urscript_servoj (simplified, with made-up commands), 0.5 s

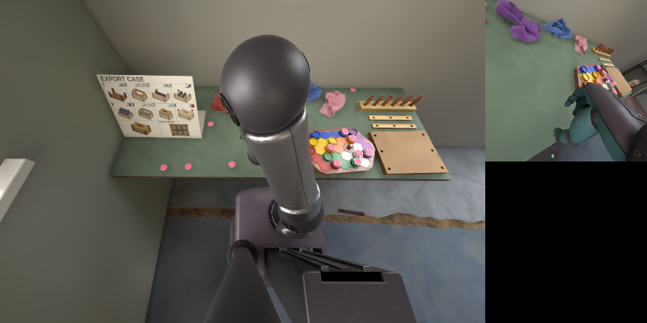R joints -55 27 -26 145 94 -25 -18, 330 29 118, 0 0 -100, 68 -73 0, 30, tips 15 15 124, 15 78 126, 6 44 74, -10 41 66, -21 39 59. Torso joints 705. Base. Camera 1 155 797, 41 0 -91, 0 -100 0
servoj([-0.9520, 0.4731, -0.4601, 2.5370, 1.6368, -0.4315, -0.3076])
rq_move(174)
set_thumb([0.015, 0.015, 0.124])
set_index([0.015, 0.078, 0.126])
set_middle([0.006, 0.044, 0.074])
set_ring([-0.010, 0.041, 0.066])
set_little([-0.021, 0.039, 0.059])
set_torso([0.705])
set_base([0.000, 0.000, 0.0000])

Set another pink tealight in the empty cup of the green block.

servoj([-1.0850, 0.5629, -0.1852, 2.3049, 2.0221, -0.6221, -0.5006])
rq_move(175)
set_middle([0.006, 0.044, 0.075])
set_ring([-0.010, 0.040, 0.066])
